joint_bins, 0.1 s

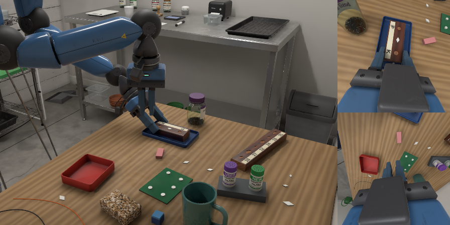R joints -18 13 89 1 -103 -73, 494 -73 175, -1 2 -100, 100 4 -1, 14. L joints -6 -4 69 42 -23 -53, 510 112 27, 67 -33 -66, -45 -89 0, 49. Torso joints 845. Base. Camera 593 -867 561, -5 89 -44, 100 5 1

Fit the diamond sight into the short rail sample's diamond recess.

128 128 128 128 128 128 37 128 128 128 128 128 128 174 128 128 128 128
